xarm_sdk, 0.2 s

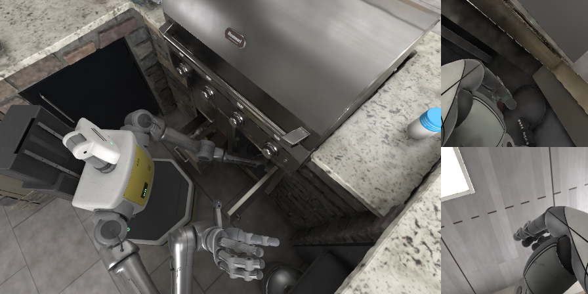R 593 -244 923, 91 -3 42, -41 -30 86, 104, tips 9 -10 133, 25 112 135, 7 113 135, -11 113 131. L 777 206 0, 14 14 -98, -70 71 0, 36, tips 13 -15 134, 17 -87 136, 6 -47 80, -11 -43 71. Camera 523 -249 1395, -6 42 -90, 100 6 -4
right.set_servo_cartesian([592.8, -244.0, 923.5, 64.2, -16.4, 95.9])
right.set_gripper_position(850)
right.move_thumb(8.8, -10.0, 133.1)
right.move_index(24.9, 112.3, 134.9)
right.move_middle(6.5, 112.7, 135.3)
right.move_ring(-11.4, 113.1, 131.3)
left.set_servo_cartesian([776.8, 206.1, -0.5, -179.9, 11.5, -135.2])
left.set_gripper_position(292)
left.move_thumb(12.8, -15.0, 133.9)
left.move_index(16.6, -86.8, 135.6)
left.move_middle(6.4, -46.9, 80.1)
left.move_ring(-11.1, -43.3, 71.5)

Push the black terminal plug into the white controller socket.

right.set_servo_cartesian([592.8, -243.8, 923.5, 64.2, -16.4, 95.9])
right.move_thumb(8.8, -9.9, 133.1)
right.move_index(24.9, 112.2, 134.9)
right.move_ring(-11.4, 113.0, 131.4)
left.set_servo_cartesian([778.6, 207.0, -15.6, -179.6, 12.2, -135.0])
left.move_thumb(12.2, -15.0, 133.9)
left.move_index(16.6, -86.9, 135.6)
left.move_middle(6.4, -46.9, 80.2)
